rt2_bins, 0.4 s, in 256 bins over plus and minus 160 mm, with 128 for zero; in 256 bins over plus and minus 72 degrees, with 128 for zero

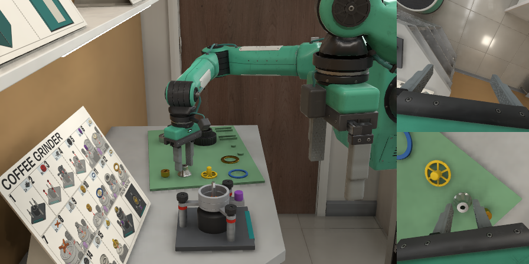R 564 -132 921, 0 0 -100, 72 70 0, 38. L 430 559 1201, 0 0 -100, 0 100 0, 110. Camera 674 1087 1457, -12 -93 -34, -99 13 -3

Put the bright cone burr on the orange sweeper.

0 128 128 128 128 128 128 223 128 128 128 128 128 128 0
